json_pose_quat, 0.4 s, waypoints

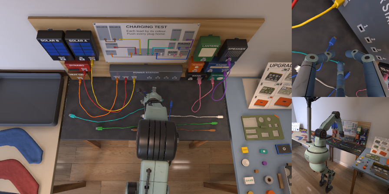R 579 26 833, 56 5 -82, 36 -91 20, 31, tips 0 -24 146, 21 12 146, -20 12 147. Base. Camera 178 31 1877, 35 2 -94, 9 -100 1
{"arm": {"position": [0.579, 0.026, 0.833], "rotation": [0.040, 0.933, 0.206, 0.293], "gripper": 0.031, "thumb": [0.000, -0.024, 0.146], "index": [0.021, 0.012, 0.146], "middle": [-0.020, 0.012, 0.147]}, "base": [0.000, 0.000, 0.000]}

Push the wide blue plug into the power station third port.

{"arm": {"position": [0.577, 0.040, 0.834], "rotation": [0.053, 0.882, 0.273, 0.379], "gripper": 0.032, "index": [0.020, 0.012, 0.146], "middle": [-0.021, 0.012, 0.147]}}
